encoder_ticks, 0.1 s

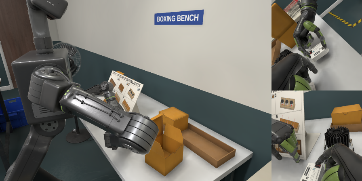R joints 69 39 -131 121 139 36 -14, 294 12 47, -19 74 -64, 96 27 4, 29, tips 15 15 124, 14 75 125, 6 44 65, -10 40 58, -21 40 53. L joints -4 25 -14 129 51 -89 -40, 292 120 54, 0 0 -100, -27 96 0, 36, tips 15 -12 124, 15 -82 125, 7 -43 74, -10 -40 66, -21 -39 59. Torso joints 449. Base. Camera 149 -813 613, 27 89 -36, 95 -30 -3
2834,2496,560,3428,3631,2463,1887,29,15,15,124,14,75,125,6,44,65,-10,40,58,-21,40,53,1998,2328,1891,3520,2627,1037,1593,36,15,-12,124,15,-82,125,7,-43,74,-10,-40,66,-21,-39,59,449,0,0,2048

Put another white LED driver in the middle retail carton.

2834,2496,561,3428,3630,2461,1887,14,16,37,120,17,54,120,6,45,63,-11,41,57,-21,41,52,1998,2328,1891,3520,2627,1036,1593,36,15,-12,124,15,-83,125,7,-43,74,-10,-40,66,-21,-39,60,449,0,0,2048
